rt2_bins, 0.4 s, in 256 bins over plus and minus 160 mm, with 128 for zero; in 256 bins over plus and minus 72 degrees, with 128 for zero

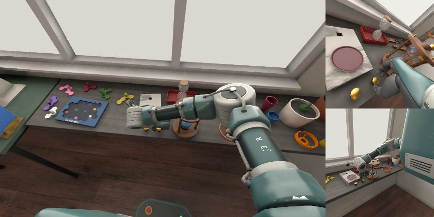R 468 91 40, 0 -1 -100, 70 -71 1, 34, tips 15 23 124, 24 71 125, 6 71 125, -10 40 66, -21 39 59. Base. Camera 127 12 661, 59 11 -80, 18 -98 0

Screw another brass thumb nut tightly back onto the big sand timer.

0 128 128 118 128 128 128 166 128 128 128 128 128 128 128 128 128 128 128 128 128 128 128 128 128 128
